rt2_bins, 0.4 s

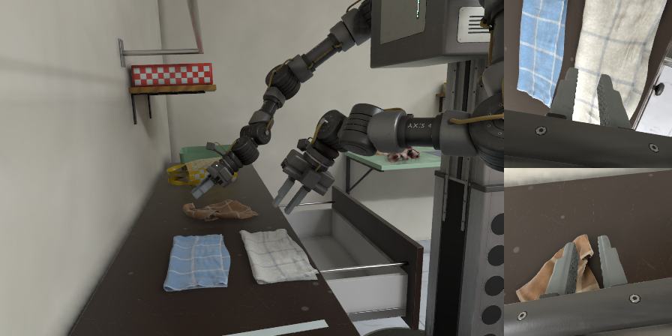R 695 -185 864, 80 16 -58, 20 -98 0, 24. L 483 142 909, 56 -17 -81, -82 0 -57, 24. Base. Camera 641 912 1162, -11 -97 -20, -99 12 -4

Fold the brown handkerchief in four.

0 109 110 144 119 151 165 200 128 128 128 128 128 128 200 128 128 128
